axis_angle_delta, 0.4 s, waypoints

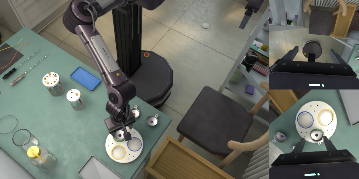R 340 -643 902, 1 0 -100, -46 -89 0, 66. L 532 -7 1146, 0 0 -100, 0 -100 0, 110. Camera 603 -897 1853, -30 41 -86, 81 59 -1

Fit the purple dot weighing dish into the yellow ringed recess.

right position: 4.7 8.3 0.8; rotation: -0.15 -0.19 -0.97 26.5
left position: 0.0 0.0 0.0; rotation: -0.69 -0.70 0.15 0.1
